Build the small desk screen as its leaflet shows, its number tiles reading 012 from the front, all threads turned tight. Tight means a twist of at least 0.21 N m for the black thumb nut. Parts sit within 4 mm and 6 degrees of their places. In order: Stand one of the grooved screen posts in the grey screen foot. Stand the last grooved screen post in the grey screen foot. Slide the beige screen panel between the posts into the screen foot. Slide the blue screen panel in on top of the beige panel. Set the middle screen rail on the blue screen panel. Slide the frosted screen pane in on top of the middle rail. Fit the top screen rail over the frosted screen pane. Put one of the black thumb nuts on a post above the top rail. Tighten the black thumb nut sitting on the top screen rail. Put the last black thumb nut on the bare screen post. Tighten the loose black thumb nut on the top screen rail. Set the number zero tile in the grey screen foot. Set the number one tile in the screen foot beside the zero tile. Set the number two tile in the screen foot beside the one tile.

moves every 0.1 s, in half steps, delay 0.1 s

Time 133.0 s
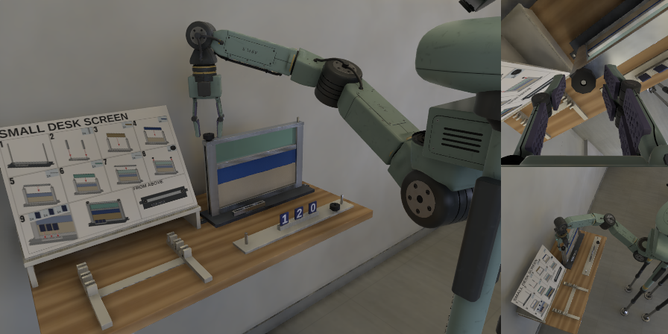C521 R469563488500600500600500503047e552532469

R543476490500452500500
R559492489500434500500
R573504484498420501500
R579512484497414499500
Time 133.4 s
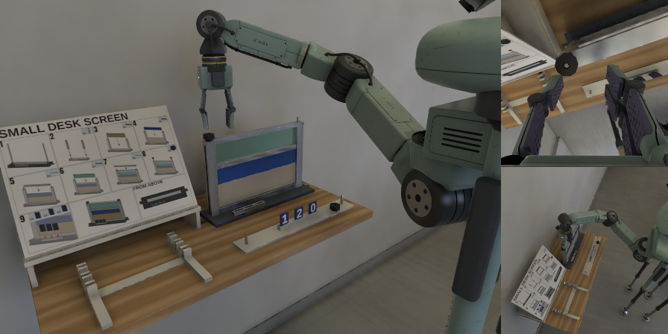C521 R477558486500600501593500535053e560529472

R580516486499412498500
R581524490499418498500
R582536494497430499500
R585552501497440499500
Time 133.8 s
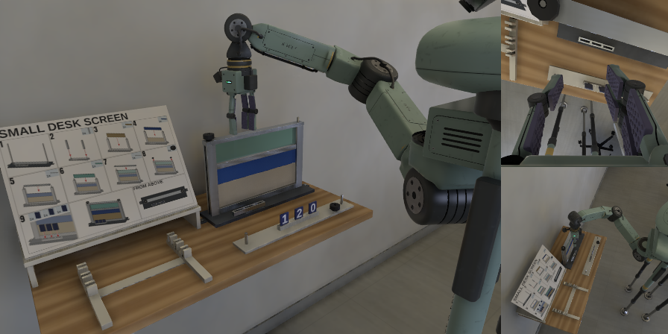C521 R493561483499600501556500583053e577533478

R584562506499448498500e588544517
R583570510499454498500e593536507
R583572510497458499500e595536500
R583572510497460499500e594524490
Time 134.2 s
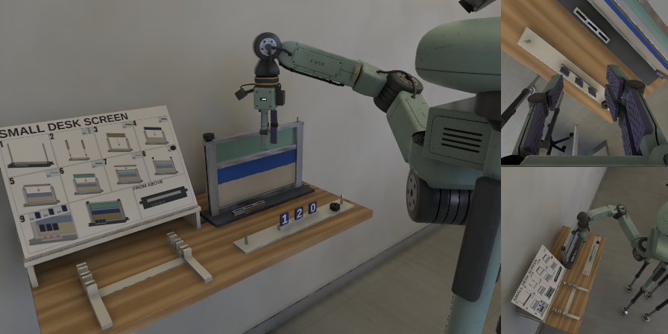C521 R511573484499600501520499598053e596542482

R584572512499460498500e592530486
R584570512500460500500e590528480
R582570513500460500500e589528475
R586572511499460498500e586538473
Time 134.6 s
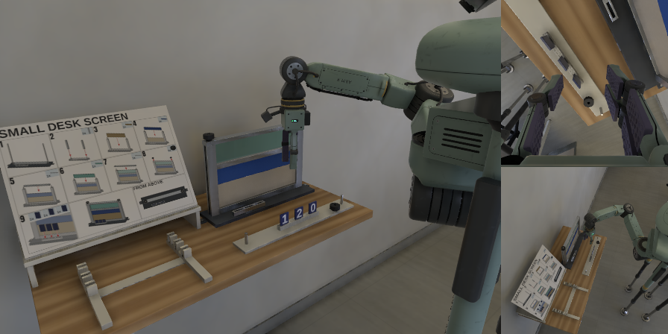C521 R528588487499600500491500600053e616548479

R583572510499460498500e578554474
R583572510499458498500e577560470
R580570511500460500500
R573562511500464500500
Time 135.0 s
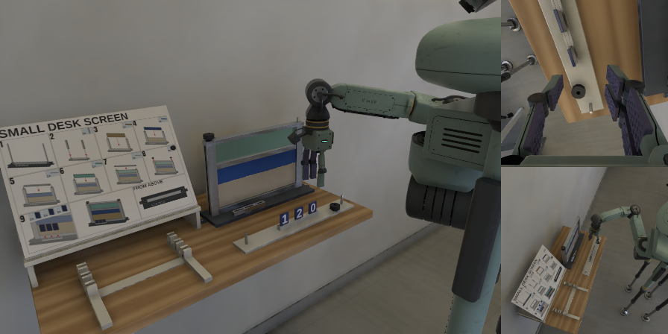C521 R546603489500600500462500593053e633558474

R564554508499470498500
R544538504499478498500
R527522504500488500500
R513510502500494500500
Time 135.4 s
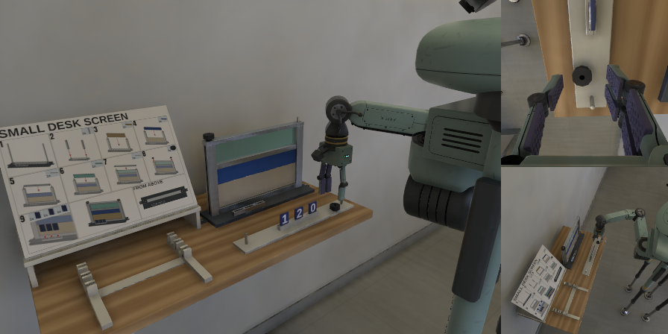C521 R559614491500600500443500582053e645568467

hold
hold
hold
R500506500
